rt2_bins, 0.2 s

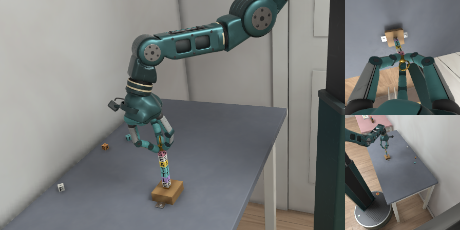R -17 502 157, 9 -24 -97, 33 -91 26, 11, tips 0 -13 152, 12 7 152, -13 7 152. Camera -872 530 644, 90 -7 -43, -14 -98 -12

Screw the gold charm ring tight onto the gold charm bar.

0 128 128 128 128 128 130 255 128 128 129 129 129 128 127 128 128
